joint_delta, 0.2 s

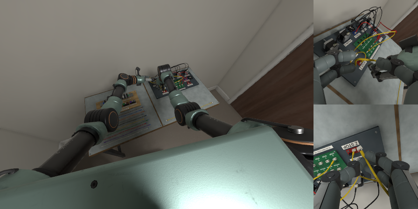R joints 37 -7 55 -8 -79 -79, 660 -176 133, 23 -2 -97, 12 99 1, 0, tips 0 -6 145, 12 7 147, -12 4 146. L joints 46 -14 31 54 -52 36, 700 -100 217, 37 -80 -47, -69 -57 44, 31, tips 0 24 131, 12 -23 130, -12 -23 131. Torso joints 889. Base. Camera 121 -15 812, 49 -11 -86, -22 -98 0

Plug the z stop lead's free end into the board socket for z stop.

Rt500503499i500496498m500499500 L500500500500500500503t500499499i500498500m500499500 B500500500
